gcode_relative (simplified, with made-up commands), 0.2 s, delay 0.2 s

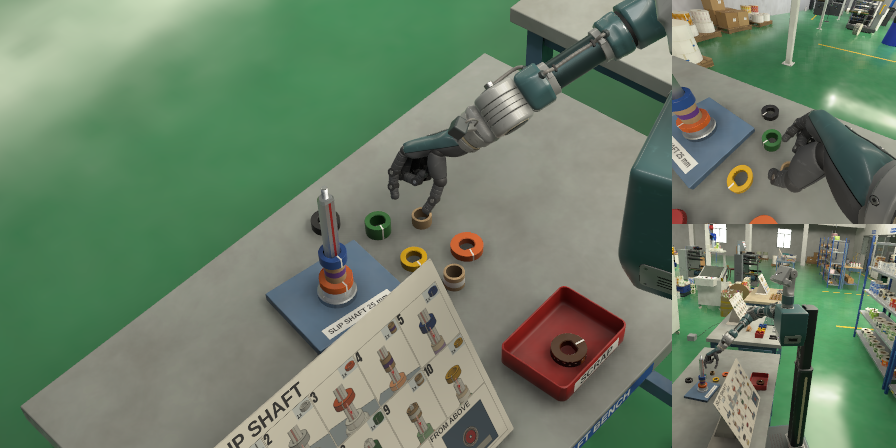R 518 -154 72, 6 50 -86, 99 -13 0, 30, tips 15 16 124, 15 77 125, 6 44 74, -9 40 66, -21 39 59. Base. Camera -86 976 1396, 38 -57 -73, -87 -48 -8

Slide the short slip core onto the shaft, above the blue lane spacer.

G91 G1 X0.3 Y-1.4 Z-0.9 A0.0 B0.0 C-0.2 S29.7
